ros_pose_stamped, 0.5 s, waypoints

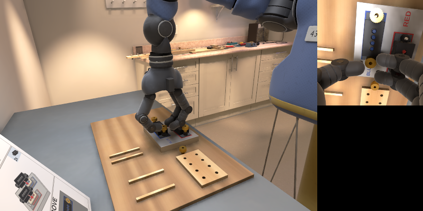R 577 -138 57, 0 0 -100, -99 -12 0, 16, tips 0 -20 158, 15 18 160, -15 18 160. Camera 749 333 319, -30 -89 -36, -94 34 -6
pose: {position: {x: 0.5767, y: -0.1377, z: 0.0567}, orientation: {x: -0.748, y: 0.664, z: -0.002, w: 0.000}}
gripper: {position: 0.0156}
thumb: {thumb_x: 0.0000, thumb_y: -0.0200, thumb_z: 0.1585}
index: {index_x: 0.0152, index_y: 0.0184, index_z: 0.1603}
middle: {middle_x: -0.0152, middle_y: 0.0178, middle_z: 0.1598}

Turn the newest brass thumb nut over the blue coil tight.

pose: {position: {x: 0.5722, y: -0.1407, z: 0.0574}, orientation: {x: -0.968, y: 0.251, z: -0.001, w: -0.001}}
gripper: {position: 0.0159}
thumb: {thumb_x: 0.0000, thumb_y: -0.0202, thumb_z: 0.1587}
index: {index_x: 0.0152, index_y: 0.0186, index_z: 0.1603}
middle: {middle_x: -0.0152, middle_y: 0.0178, middle_z: 0.1600}
